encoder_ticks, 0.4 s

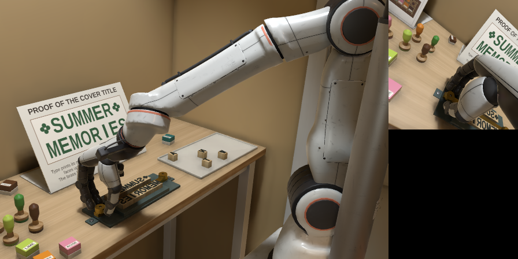R joints -35 -7 131 -48 33 54, 484 237 36, 0 0 -100, 100 6 0, 28, tips 22 43 176, 33 92 178, 9 92 177, -14 57 93, -30 56 83. Torso joints 372. Base. Camera -209 731 571, 60 -71 -37, -75 -66 5
1650,1971,3542,1496,2425,2662,28,22,43,176,33,92,178,9,92,177,-14,57,93,-30,56,83,372,0,0,2048

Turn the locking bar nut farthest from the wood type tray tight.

1721,1956,3557,1796,2303,2255,31,21,41,177,34,93,178,9,93,178,-14,57,94,-30,55,85,372,0,0,2048
